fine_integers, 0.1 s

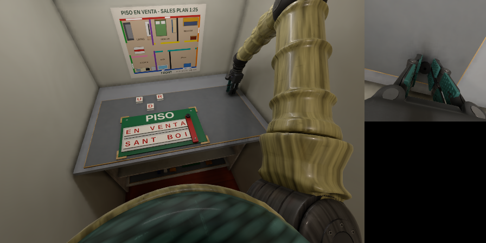R 744 -715 37, 0 0 -100, 97 -23 0, 25. Head -25 48. Camera 122 -35 649, 61 -28 -74, -42 -91 0
74366,-71494,3672,-24574,-19520,29,2524,-4360,8386

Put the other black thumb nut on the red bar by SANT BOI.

74205,-71271,5675,-24482,-19620,26,1941,-4355,8383
